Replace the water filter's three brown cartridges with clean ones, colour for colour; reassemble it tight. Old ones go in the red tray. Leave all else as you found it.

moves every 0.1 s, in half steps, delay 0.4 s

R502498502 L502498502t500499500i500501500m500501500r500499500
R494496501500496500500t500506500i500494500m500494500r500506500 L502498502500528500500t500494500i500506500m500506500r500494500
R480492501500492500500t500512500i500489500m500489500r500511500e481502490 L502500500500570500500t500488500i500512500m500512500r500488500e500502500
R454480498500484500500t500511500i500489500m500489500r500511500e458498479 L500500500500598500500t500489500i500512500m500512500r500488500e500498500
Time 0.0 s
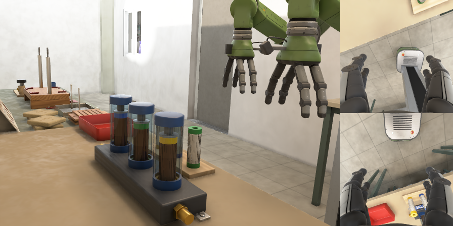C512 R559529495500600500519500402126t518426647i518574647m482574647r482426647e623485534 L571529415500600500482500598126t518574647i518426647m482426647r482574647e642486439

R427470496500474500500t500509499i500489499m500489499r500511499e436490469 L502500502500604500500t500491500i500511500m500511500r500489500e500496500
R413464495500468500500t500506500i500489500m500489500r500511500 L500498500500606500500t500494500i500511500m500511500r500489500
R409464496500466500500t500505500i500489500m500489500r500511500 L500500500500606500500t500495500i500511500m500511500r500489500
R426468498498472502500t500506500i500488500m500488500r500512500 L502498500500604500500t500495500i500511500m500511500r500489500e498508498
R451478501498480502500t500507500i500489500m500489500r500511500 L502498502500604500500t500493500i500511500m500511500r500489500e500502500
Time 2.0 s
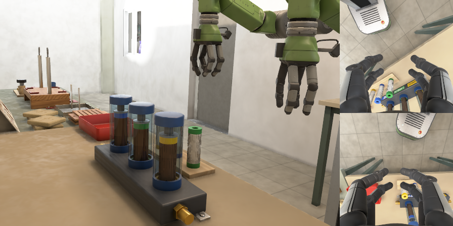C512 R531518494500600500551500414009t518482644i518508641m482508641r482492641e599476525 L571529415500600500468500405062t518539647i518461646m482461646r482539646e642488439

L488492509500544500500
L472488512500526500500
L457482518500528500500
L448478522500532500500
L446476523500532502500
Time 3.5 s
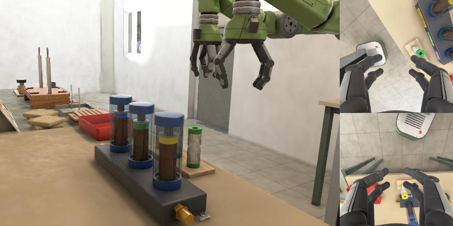C512 R531518494500600500551500414031t518476647i518523647m482523647r482477647e599476525 L542518426501600500400501509062t518539647i518461646m482461646r482539646e615480436

hold
hold
B501501500
B506504500
R502498500 B516510501
B527516502
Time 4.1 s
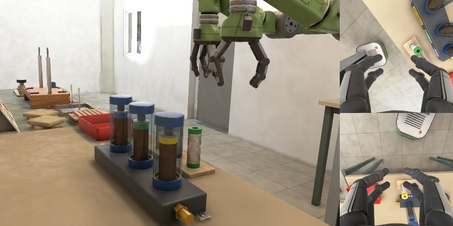C512 R531518494500600500551500414031t518476647i518523647m482523647r482477647e599476525 L542517426500600500401500511062t518539647i518461646m482461646r482539646e614480436

B536522503
B542527503
B547530504
B549531504
B548531504
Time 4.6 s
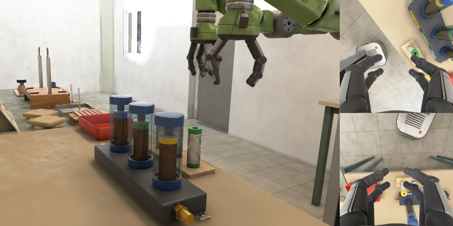C512 R525518488500600500552500414031t518476647i518523647m482523647r482477647e590476516 L536516420500600499401500511062t518539647i518461646m482461646r482539646e605481427

B545529503
B539525503
B532520502
B523514502
B513508501
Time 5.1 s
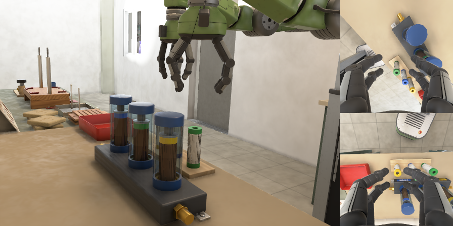C512 R501519464500600500553500415031t518476647i518523647m482523647r482477647e567476494 L513518396500600500400500509062t518539647i518461646m482461646r482539646e584480405

hold
hold
hold
hold
L495502497
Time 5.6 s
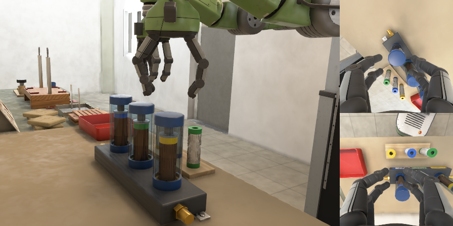C512 R490519452500600501553500415031t518476647i518523647m482523647r482477647e559476485 L502518384500600500400500509062t518539647i518461646m482461646r482539646e575480396

Le502490502
hold
hold
Le506490501
hold
